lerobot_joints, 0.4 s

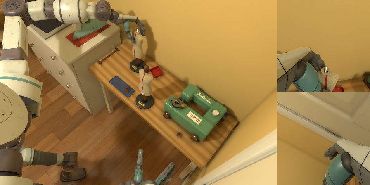R joints 26 17 -9 136 19 -31 95, 641 -82 1022, 50 86 12, 86 -50 1, 119, tips 21 -14 152, 30 130 154, 6 130 155. L joints 99 104 -71 106 -93 37 -118, 638 657 1045, 39 -46 -80, -75 -66 1, 66, tips 21 -14 154, 34 -99 155, 9 -102 154. Torso joints 395. Base. Camera 544 -291 1930, 6 52 -85, 99 -10 0
{"right_j1.pos": 26.4, "right_j2.pos": 16.9, "right_j3.pos": -9.0, "right_j4.pos": 135.6, "right_j5.pos": 19.1, "right_j6.pos": -31.3, "right_j7.pos": 94.7, "right_grip.pos": 100, "right_thumb_x.pos": 21.3, "right_thumb_y.pos": -13.6, "right_thumb_z.pos": 151.9, "right_index_x.pos": 29.9, "right_index_y.pos": 129.6, "right_index_z.pos": 153.6, "right_middle_x.pos": 5.7, "right_middle_y.pos": 130.2, "right_middle_z.pos": 154.5, "left_j1.pos": 98.6, "left_j2.pos": 103.6, "left_j3.pos": -71.1, "left_j4.pos": 106.3, "left_j5.pos": -93.3, "left_j6.pos": 36.9, "left_j7.pos": -118.4, "left_grip.pos": 56, "left_thumb_x.pos": 21.4, "left_thumb_y.pos": -13.7, "left_thumb_z.pos": 153.5, "left_index_x.pos": 33.8, "left_index_y.pos": -99.0, "left_index_z.pos": 154.8, "left_middle_x.pos": 9.0, "left_middle_y.pos": -101.9, "left_middle_z.pos": 154.4, "t1.pos": 394.7, "forward.pos": 0.0, "left.pos": 0.0, "turn_left.pos": 0.0}

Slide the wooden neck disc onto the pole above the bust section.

{"right_j1.pos": 26.4, "right_j2.pos": 16.9, "right_j3.pos": -9.0, "right_j4.pos": 135.7, "right_j5.pos": 19.1, "right_j6.pos": -31.3, "right_j7.pos": 94.7, "right_grip.pos": 100, "right_thumb_x.pos": 21.2, "right_thumb_y.pos": -13.5, "right_thumb_z.pos": 151.9, "right_index_x.pos": 30.0, "right_index_y.pos": 129.5, "right_index_z.pos": 153.6, "right_middle_x.pos": 5.7, "right_middle_y.pos": 130.2, "right_middle_z.pos": 154.5, "left_j1.pos": 98.8, "left_j2.pos": 104.3, "left_j3.pos": -70.6, "left_j4.pos": 106.3, "left_j5.pos": -92.1, "left_j6.pos": 37.5, "left_j7.pos": -119.5, "left_grip.pos": 61, "left_thumb_x.pos": 21.5, "left_thumb_y.pos": -10.5, "left_thumb_z.pos": 153.5, "left_index_x.pos": 33.8, "left_index_y.pos": -105.4, "left_index_z.pos": 154.7, "left_middle_x.pos": 9.0, "left_middle_y.pos": -105.5, "left_middle_z.pos": 154.5, "t1.pos": 394.7, "forward.pos": 0.1, "left.pos": -0.1, "turn_left.pos": 0.0}
